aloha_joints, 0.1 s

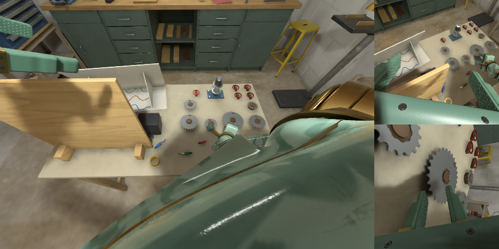R joints -10 52 -47 122 20 -128 -103, 246 -409 43, 39 -73 -57, 26 -50 82, 30. L joints 94 40 -58 124 -114 80 -10, 401 21 506, 35 -71 -61, -93 -33 -15, 110. Torso joints 439. Base. Camera 92 -40 622, 43 -30 -85, -57 -82 0
[1.638, 0.699, -1.018, 2.162, -1.986, 1.391, -0.171, 1.00, -0.181, 0.908, -0.821, 2.126, 0.343, -2.234, -1.792, 0.27, 0.439, 0.000, 0.000, 0.000]

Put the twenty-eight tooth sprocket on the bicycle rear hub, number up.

[1.638, 0.699, -1.018, 2.162, -1.986, 1.391, -0.172, 1.00, -0.153, 0.924, -0.842, 2.077, 0.331, -2.168, -1.802, 0.27, 0.439, 0.000, 0.000, 0.000]
